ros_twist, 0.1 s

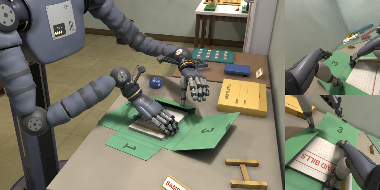R 466 50 759, 4 21 -98, 100 -5 3, 96, tips 15 -37 106, 22 130 107, 4 130 108, -13 131 104, -30 124 85. L 556 133 846, 27 -56 -78, -61 53 -59, 96, tips 17 11 124, 21 -106 124, 4 -106 125, -12 -107 122, -28 -103 103. Base. Camera 925 -851 1392, -44 78 -45, 87 50 0

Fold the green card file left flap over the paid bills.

right_twist: {linear: {x: 0.000, y: 0.000, z: 0.000}, angular: {x: 0.00, y: 0.00, z: 0.00}}
right_gripper: {position: 0.096}
right_thumb: {thumb_x: -0.008, thumb_y: 0.008, thumb_z: 0.014}
right_index: {index_x: 0.000, index_y: 0.000, index_z: 0.000}
right_middle: {middle_x: 0.000, middle_y: 0.000, middle_z: 0.000}
right_ring: {ring_x: 0.000, ring_y: 0.000, ring_z: 0.000}
right_little: {little_x: 0.000, little_y: 0.000, little_z: 0.000}
left_twist: {linear: {x: -0.013, y: -0.023, z: -0.061}, angular: {x: 0.10, y: 0.05, z: -0.01}}
left_gripper: {position: 0.096}
left_thumb: {thumb_x: 0.000, thumb_y: 0.000, thumb_z: 0.000}
left_index: {index_x: 0.000, index_y: 0.000, index_z: 0.000}
left_middle: {middle_x: 0.000, middle_y: 0.000, middle_z: 0.000}
left_ring: {ring_x: 0.000, ring_y: 0.000, ring_z: 0.000}
left_little: {little_x: 0.000, little_y: 0.000, little_z: 0.000}
cmd_vel: {linear: {x: 0.000, y: 0.000}, angular: {z: 0.00}}
